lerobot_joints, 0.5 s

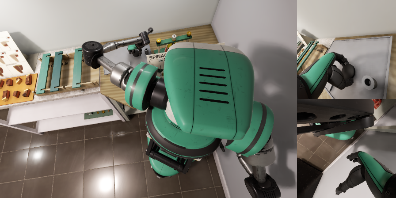R joints -39 37 -23 140 5 -112 3, 36 -255 785, -67 -58 -46, 40 23 -89, 96, tips 15 -12 123, 21 106 124, 4 106 125, -13 107 122, -28 104 102. L joints 105 83 -123 111 50 -87 122, 399 484 896, 0 -1 -100, -8 -100 1, 46, tips 15 -17 124, 23 -78 125, 6 -78 125, -10 -40 62, -21 -39 56. Torso joints 294. Base. Camera -212 14 1778, 33 24 -91, 43 -90 -8
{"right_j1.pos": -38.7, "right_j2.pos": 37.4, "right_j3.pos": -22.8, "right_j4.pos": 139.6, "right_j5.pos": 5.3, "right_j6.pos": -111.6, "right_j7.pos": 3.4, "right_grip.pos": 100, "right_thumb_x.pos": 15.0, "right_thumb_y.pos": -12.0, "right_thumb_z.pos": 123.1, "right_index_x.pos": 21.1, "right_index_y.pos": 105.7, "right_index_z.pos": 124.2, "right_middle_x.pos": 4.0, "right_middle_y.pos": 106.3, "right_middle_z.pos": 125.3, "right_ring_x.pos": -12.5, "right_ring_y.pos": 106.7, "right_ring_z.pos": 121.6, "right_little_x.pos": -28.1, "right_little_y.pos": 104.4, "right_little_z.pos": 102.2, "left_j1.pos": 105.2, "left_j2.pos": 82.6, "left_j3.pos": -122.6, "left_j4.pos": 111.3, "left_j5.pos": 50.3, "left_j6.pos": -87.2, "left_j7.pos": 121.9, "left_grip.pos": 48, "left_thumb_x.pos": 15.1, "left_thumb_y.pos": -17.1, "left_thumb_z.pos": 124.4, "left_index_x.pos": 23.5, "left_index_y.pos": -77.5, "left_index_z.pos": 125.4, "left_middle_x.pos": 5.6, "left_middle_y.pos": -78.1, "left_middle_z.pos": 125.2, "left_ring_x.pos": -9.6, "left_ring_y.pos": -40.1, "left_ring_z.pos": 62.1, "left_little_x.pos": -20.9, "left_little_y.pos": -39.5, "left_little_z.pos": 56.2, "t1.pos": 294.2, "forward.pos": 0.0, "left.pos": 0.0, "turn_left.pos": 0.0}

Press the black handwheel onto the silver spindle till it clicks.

{"right_j1.pos": -38.7, "right_j2.pos": 37.4, "right_j3.pos": -22.8, "right_j4.pos": 139.6, "right_j5.pos": 5.3, "right_j6.pos": -111.6, "right_j7.pos": 3.4, "right_grip.pos": 100, "right_thumb_x.pos": 14.9, "right_thumb_y.pos": -12.0, "right_thumb_z.pos": 123.1, "right_index_x.pos": 21.1, "right_index_y.pos": 105.6, "right_index_z.pos": 124.2, "right_middle_x.pos": 3.9, "right_middle_y.pos": 106.3, "right_middle_z.pos": 125.3, "right_ring_x.pos": -12.6, "right_ring_y.pos": 106.7, "right_ring_z.pos": 121.6, "right_little_x.pos": -28.2, "right_little_y.pos": 104.3, "right_little_z.pos": 102.2, "left_j1.pos": 110.7, "left_j2.pos": 85.2, "left_j3.pos": -114.5, "left_j4.pos": 116.4, "left_j5.pos": 54.0, "left_j6.pos": -97.1, "left_j7.pos": 113.5, "left_grip.pos": 33, "left_thumb_x.pos": 18.8, "left_thumb_y.pos": -56.3, "left_thumb_z.pos": 111.4, "left_index_x.pos": 21.6, "left_index_y.pos": -55.7, "left_index_z.pos": 120.4, "left_middle_x.pos": 5.3, "left_middle_y.pos": -56.7, "left_middle_z.pos": 118.2, "left_ring_x.pos": -9.6, "left_ring_y.pos": -40.5, "left_ring_z.pos": 57.9, "left_little_x.pos": -21.3, "left_little_y.pos": -40.8, "left_little_z.pos": 52.4, "t1.pos": 294.2, "forward.pos": 0.0, "left.pos": 0.0, "turn_left.pos": 0.0}
